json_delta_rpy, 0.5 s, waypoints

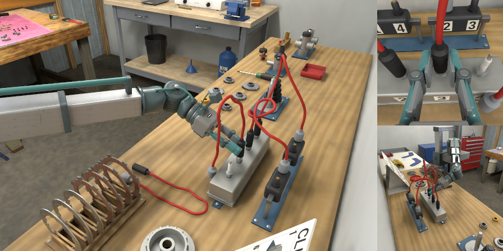R 583 -732 961, -17 -91 -39, -98 19 0, 19. Base. Camera -3 -822 1438, 76 30 -58, 37 -93 0

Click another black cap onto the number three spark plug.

{"arm": {"position": {"x": 0.5, "y": 0.7, "z": -19.7}, "rotation": {"roll": 1.9, "pitch": -0.4, "yaw": 0.3}, "grip": 0.00}, "base": {"forward": 0.5, "left": 0.0, "turn_left": 0.0}}
